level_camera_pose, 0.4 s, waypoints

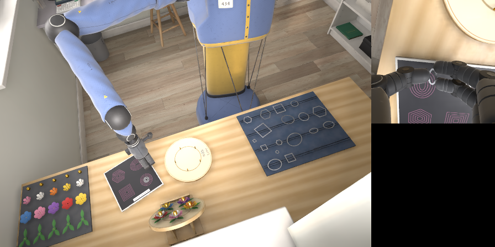R -327 1026 455, 1 100 0, 58 -1 -81, 6, tips 0 -16 159, 15 10 159, -15 15 160. Base. Camera 1848, -11 84 53, 99 13 0
R418757364501600500558499419006t500500500i500500500m500500500 B500500500

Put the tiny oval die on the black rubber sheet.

R408762363501600499554499416003t500502499m500498499
